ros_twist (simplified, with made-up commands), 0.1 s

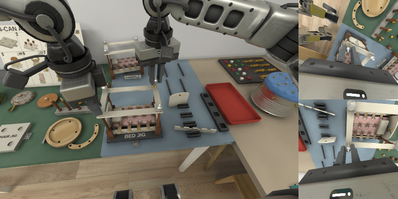R 422 -64 191, 0 0 -100, -27 96 0, 16. L 324 108 192, 0 1 -100, 97 23 0, 16. Base. Head -6 49. Camera 118 -9 443, 66 -7 -75, -11 -99 0

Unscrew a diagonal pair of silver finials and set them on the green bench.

right_twist: {linear: {x: 0.036, y: -0.037, z: 0.023}, angular: {x: 0.00, y: 0.04, z: -0.88}}
right_gripper: {position: 0.000}
left_twist: {linear: {x: 0.055, y: -0.002, z: 0.075}, angular: {x: 0.00, y: -0.01, z: -0.59}}
left_gripper: {position: 0.000}
cmd_vel: {linear: {x: 0.000, y: 0.000}, angular: {z: 0.00}}
head: {pan: 0.00, tilt: 0.00}
